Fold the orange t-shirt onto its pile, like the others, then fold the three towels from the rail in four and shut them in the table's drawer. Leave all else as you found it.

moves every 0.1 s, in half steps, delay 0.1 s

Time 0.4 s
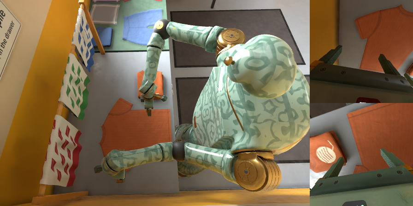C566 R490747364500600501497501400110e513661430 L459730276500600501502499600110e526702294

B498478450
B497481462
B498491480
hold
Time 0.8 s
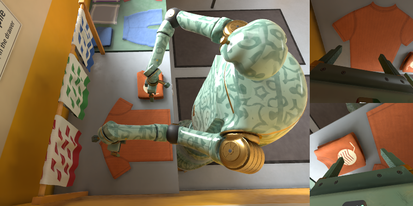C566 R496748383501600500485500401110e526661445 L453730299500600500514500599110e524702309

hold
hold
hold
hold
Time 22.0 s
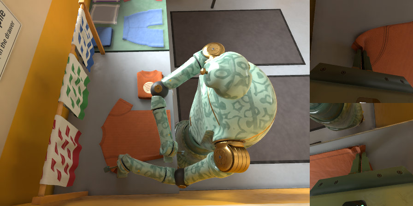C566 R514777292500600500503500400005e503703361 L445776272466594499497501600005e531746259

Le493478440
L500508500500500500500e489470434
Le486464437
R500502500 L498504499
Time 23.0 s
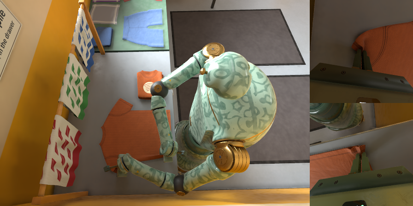C566 R514777292500600500503500400005e503703361 L445776273465594499497501600004e530743251

Le507518540
L501504503e507522553
Le506518557
hold
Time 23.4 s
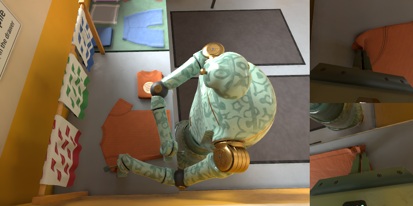C566 R514777292500600500503500400005e503703361 L445776273465594499497500600005e531747261

Le501504518
hold
hold
R499502502494500499500
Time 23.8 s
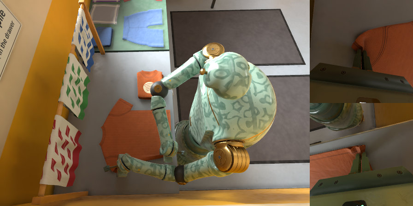C566 R514777292500600500503500400005e503703361 L445776273465594499497500600005e531747263

R500498504485500500500
R499496506478500499500
R499494506474500500500
R499494506472500499500
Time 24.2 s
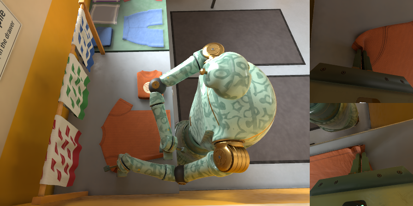C566 R514776293500599485503485401005e499705370 L445776273465594499497500600005e531747263

R501494507470500498500
R500492509470500500500
R500492509470500500500
R501494507470500498500
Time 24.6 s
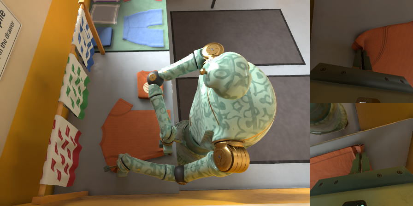C566 R514774295501593464503464407005e497710384 L445776273465594499497500600005e531747263

R501494507472500499500
R499494506477502499500
R500496504483500499500
R501500503491500500500 L502504501
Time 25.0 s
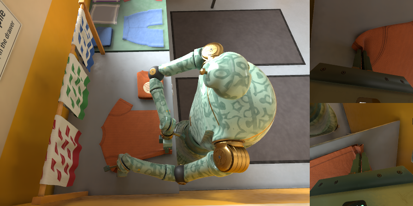C566 R514772296502586448502448414005e499716394 L445776273465594499497501600005e531747263

R502502501
R500502500498500499500
R500502500
hold
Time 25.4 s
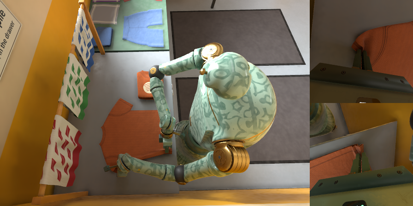C566 R514772296502585447502447416005e499716396 L445776273465594499497500600005e531747263

hold
hold
R502502501
R504502502
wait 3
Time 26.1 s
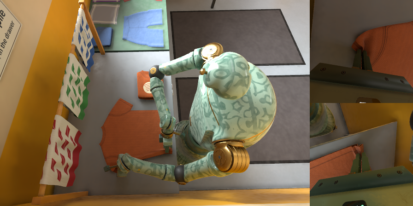C566 R514772296502585447502447415005e499717396 L445776273465594499497501600005e532747263

R501500503 L503492503
R500498504497500501500 L501478507498500499500
R499498506496500500500 L501466513496500500500
R500498509494500499500 L501462518494500499500
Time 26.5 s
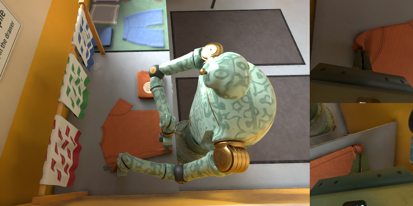C566 R514772297502584445502445416005e499717397 L445772274466594497497502600004e530747265

R500496511491500500500 L501460522492500499500
R500496511491500500500 L501460529489500500500
R501498513494500499500 L501462538485500500500
R501498512494500499500 L500466546480500500500
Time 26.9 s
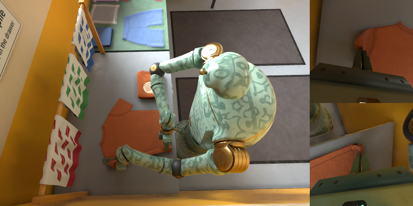C566 R514771299502581441502441419005e500718402 L445763280466593490497510599004e527745272

R500498511493500501500 L500470550480500500500
R500496509493500501500 L500474550483500499500
R501498507494500499500 L500478546486500498500
R501500507496500500500 L500484539487500499500
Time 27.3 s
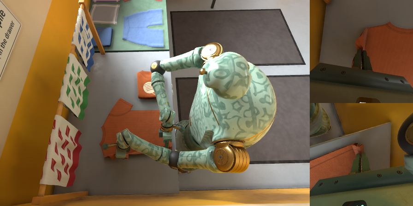C566 R514770301502577437502437423005e502719406 L445756292467591477497524597004e523742283

L500492524
hold
hold
hold
